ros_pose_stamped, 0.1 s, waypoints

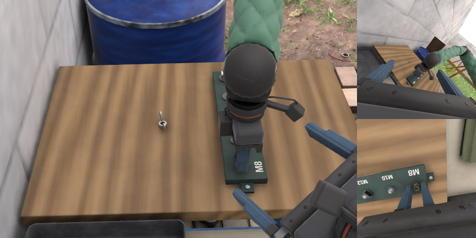R 677 -202 890, 0 0 -100, 18 98 0, 23. L 726 32 1135, 26 -94 -23, -86 -33 40, 110. Camera 932 389 1575, -16 -72 -68, -97 24 -1
right_pose: {position: {x: 0.6766, y: -0.2016, z: 0.8896}, orientation: {x: -0.090, y: -0.996, z: -0.001, w: 0.001}}
right_gripper: {position: 0.0232}
left_pose: {position: {x: 0.7256, y: 0.0320, z: 1.1346}, orientation: {x: 0.708, y: -0.334, z: 0.407, w: 0.471}}
left_gripper: {position: 0.1100}

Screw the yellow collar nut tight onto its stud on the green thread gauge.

right_pose: {position: {x: 0.6769, y: -0.2014, z: 0.8899}, orientation: {x: 0.154, y: -0.988, z: -0.001, w: 0.002}}
left_pose: {position: {x: 0.7257, y: 0.0317, z: 1.1346}, orientation: {x: 0.708, y: -0.334, z: 0.407, w: 0.471}}
